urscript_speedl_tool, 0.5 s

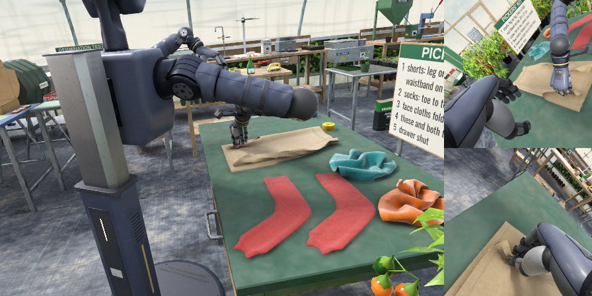R 22 475 1172, 1 100 -3, -25 3 97, 0, tips 16 36 125, 21 50 126, 3 49 126, -13 48 122, -28 50 109. L -49 194 1342, 16 98 -8, -90 17 41, 50, tips 15 -14 124, 21 -79 125, 4 -80 125, -13 -80 122, -28 -82 109. Base. Camera 1317, -3 38 92, 100 9 0

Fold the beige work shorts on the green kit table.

speedl(in_tool([0.000, 0.004, -0.051, 0.00, 0.00, 0.00]), a=5) # right
rq_move(255) # right
set_thumb([0.000, 0.000, 0.000]) # right
set_index([0.000, 0.000, 0.000]) # right
set_middle([0.000, 0.000, 0.000]) # right
set_ring([0.000, 0.000, 0.000]) # right
set_little([0.000, 0.000, 0.000]) # right
speedl(in_tool([0.000, 0.000, 0.000, 0.00, 0.00, 0.00]), a=5) # left
rq_move(122) # left
set_thumb([0.000, 0.000, 0.000]) # left
set_index([0.000, 0.000, 0.000]) # left
set_middle([0.000, 0.000, 0.000]) # left
set_ring([0.000, 0.000, 0.000]) # left
set_little([0.000, 0.000, 0.000]) # left
set_base([0.000, 0.000, 0.000])
